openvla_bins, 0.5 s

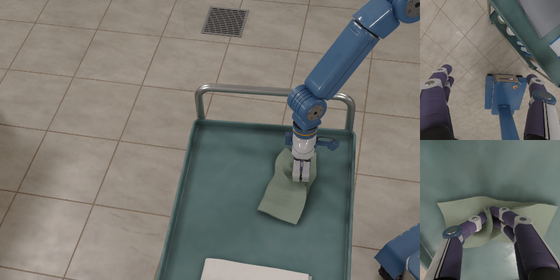R 233 84 1773, 4 71 70, -20 69 -69, 4, tips 0 -13 147, 12 6 147, -12 9 147. L 453 434 1469, 8 64 77, -52 -63 57, 126, tips 0 75 145, 12 -74 147, -12 -74 147. Camera 2261, -7 -64 -77

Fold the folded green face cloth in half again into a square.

129 120 119 128 128 128 0 128 131 126 128 126 127 128 126 127 128 128 128 128 128 128 255 128 128 128 128 128 128 128 128 128
